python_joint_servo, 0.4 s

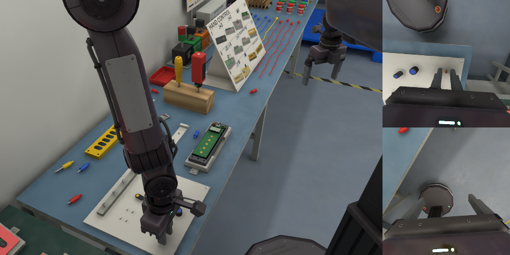R joints -9 0 -5 102 -6 -93 11, 403 -186 936, 0 0 -100, 0 -100 0, 110. L joints 28 80 -122 91 4 -11 -40, 74 475 811, 0 0 -100, -71 71 0, 19. Torso joints 945. Base. Camera -353 550 1493, 74 -25 -63, -33 -94 -1
right.servo_j([-0.156, 0.006, -0.081, 1.780, -0.113, -1.625, 0.194])
right.gripper.move(0.110)
left.servo_j([0.491, 1.389, -2.133, 1.594, 0.065, -0.187, -0.703])
left.gripper.move(0.019)
torso.move(0.945)
base.move(0.000, 0.000, 0.000)

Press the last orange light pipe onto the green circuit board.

left.servo_j([0.480, 1.360, -2.134, 1.563, 0.075, -0.184, -0.688])
